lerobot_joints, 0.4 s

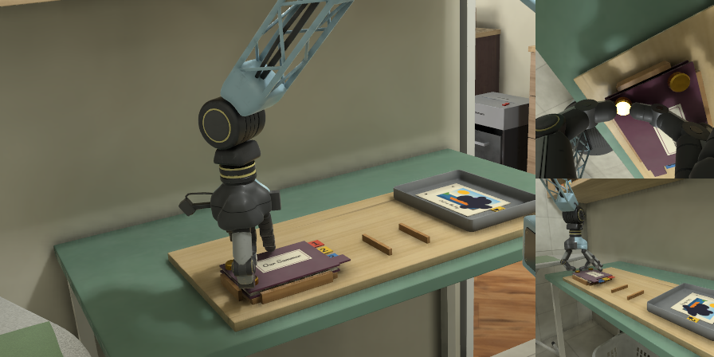R joints -78 42 -18 98 17 44 59, 357 628 57, 0 0 -100, 99 -15 0, 15, tips 0 -22 158, 30 126 155, 0 16 160, -30 117 164. Torso joints 475. Camera -702 653 574, 95 -6 -31, -10 -99 -9
{"j1.pos": -77.5, "j2.pos": 41.6, "j3.pos": -17.9, "j4.pos": 97.9, "j5.pos": 17.5, "j6.pos": 43.5, "j7.pos": 59.5, "grip.pos": 10, "thumb_x.pos": 0.0, "thumb_y.pos": -22.1, "thumb_z.pos": 157.9, "index_x.pos": 30.3, "index_y.pos": 126.2, "index_z.pos": 155.1, "middle_x.pos": 0.0, "middle_y.pos": 16.5, "middle_z.pos": 160.1, "ring_x.pos": -30.3, "ring_y.pos": 116.6, "ring_z.pos": 163.9, "t1.pos": 475.4}

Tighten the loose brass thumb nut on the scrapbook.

{"j1.pos": -85.3, "j2.pos": 43.7, "j3.pos": -28.9, "j4.pos": 98.2, "j5.pos": 28.1, "j6.pos": 45.7, "j7.pos": 99.4, "grip.pos": 0, "thumb_x.pos": 0.0, "thumb_y.pos": -15.1, "thumb_z.pos": 153.7, "index_x.pos": 30.3, "index_y.pos": 126.2, "index_z.pos": 155.0, "middle_x.pos": 0.0, "middle_y.pos": 2.5, "middle_z.pos": 152.1, "ring_x.pos": -30.3, "ring_y.pos": 121.3, "ring_z.pos": 159.7, "t1.pos": 475.4}
